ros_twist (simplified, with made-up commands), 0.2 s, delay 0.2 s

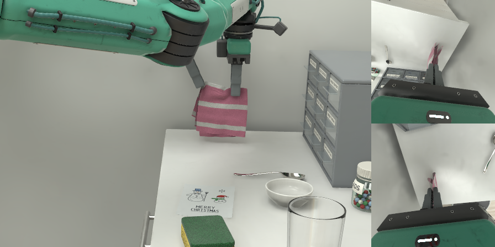R 809 -171 128, 4 4 -100, -70 -72 -6, 3. L 750 -112 145, 36 -25 -90, 68 73 7, 2. Camera -222 -1051 440, 68 68 -28, 71 -70 2

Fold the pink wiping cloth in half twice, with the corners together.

right_twist: {linear: {x: -0.069, y: -0.074, z: 0.004}, angular: {x: -0.12, y: 0.14, z: 0.00}}
right_gripper: {position: 0.000}
left_twist: {linear: {x: -0.069, y: -0.069, z: -0.008}, angular: {x: -0.12, y: 0.13, z: 0.00}}
left_gripper: {position: 0.004}
